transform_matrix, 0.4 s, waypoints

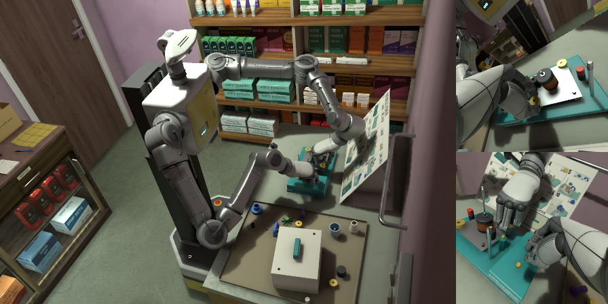R 544 -36 62, 2 29 -96, 97 24 9, 4, tips 17 39 134, 26 61 136, 7 58 134, -11 43 71. L 583 69 53, -1 -2 -100, 96 29 -1, 20, tips 15 -31 134, 26 -67 135, 6 -67 134, -11 -43 66. Base. Camera 831 -1061 1168, -39 65 -65, 91 37 -18
right matrix: -0.252 0.968 0.018 0.544 0.926 0.235 0.294 -0.036 0.280 0.091 -0.956 0.062; gripper: 0.004; thumb: 0.017 0.039 0.134; index: 0.026 0.061 0.136; middle: 0.007 0.058 0.134; ring: -0.011 0.043 0.071
left matrix: -0.289 0.957 -0.006 0.583 0.957 0.289 -0.015 0.069 -0.013 -0.010 -1.000 0.053; gripper: 0.020; thumb: 0.015 -0.031 0.134; index: 0.026 -0.067 0.135; middle: 0.006 -0.067 0.134; ring: -0.011 -0.043 0.066
base: 0.000 0.000 0.000

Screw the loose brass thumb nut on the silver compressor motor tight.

right matrix: -0.247 0.969 0.001 0.542 0.927 0.236 0.292 -0.035 0.282 0.073 -0.956 0.048; gripper: 0.021; thumb: 0.015 0.030 0.136; middle: 0.007 0.072 0.141
left matrix: -0.861 0.508 -0.007 0.584 0.508 0.861 -0.002 0.071 0.005 -0.005 -1.000 0.052; gripper: 0.022; index: 0.026 -0.069 0.135; middle: 0.006 -0.069 0.134; ring: -0.011 -0.044 0.067
base: 0.000 0.000 -0.001
